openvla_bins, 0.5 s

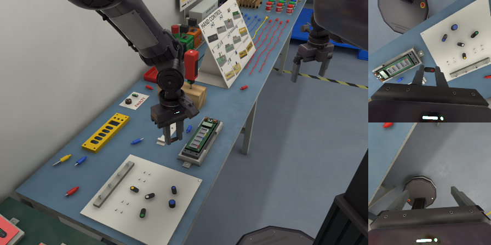R 451 -171 1092, 1 78 63, 94 -21 25, 110. L -31 44 872, 1 78 63, -85 34 -41, 28. Base. Camera 1493, -1 -78 -63

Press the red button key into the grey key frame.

128 128 128 128 128 128 255 144 118 141 129 181 170 1 128 128 128
